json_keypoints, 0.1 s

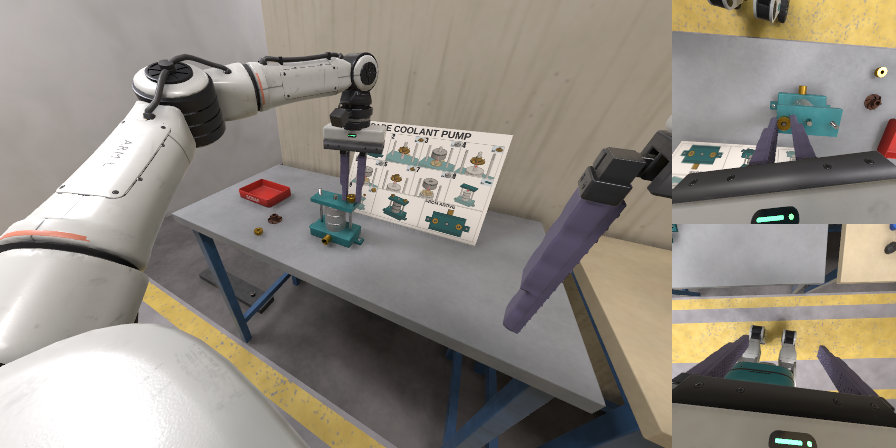R 318 -61 242, 0 0 -100, 0 -100 0, 128. L 559 346 141, 0 0 -100, -38 92 0, 23. Base. Camera 138 55 407, 64 52 -57, 63 -78 0
{"right": {"points": [317.7, -61.1, 362.4, 317.7, 13.0, 242.4, 317.7, -135.0, 242.4]}, "left": {"points": [559.0, 345.6, 260.9, 550.8, 365.6, 140.9, 567.3, 325.7, 140.9]}, "base": [0.0, 0.0, 0.000]}

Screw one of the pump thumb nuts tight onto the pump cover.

{"right": {"points": [318.0, -61.0, 362.4, 318.0, 13.0, 242.4, 318.0, -135.0, 242.3]}, "left": {"points": [558.9, 345.7, 260.0, 558.3, 374.3, 140.0, 559.7, 317.2, 140.0]}}
